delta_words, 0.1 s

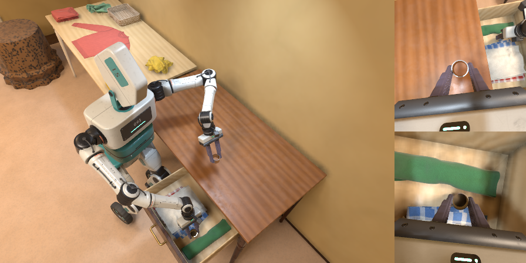R 29 1485 492, 17 96 -23, -80 0 -60, 42. L 143 1196 808, 25 90 -34, -81 0 -59, 43. Base. Camera 2118, 3 77 64, 100 -3 0

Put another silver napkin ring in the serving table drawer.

R down 1 open 11 L right 0 close 3 B500500500
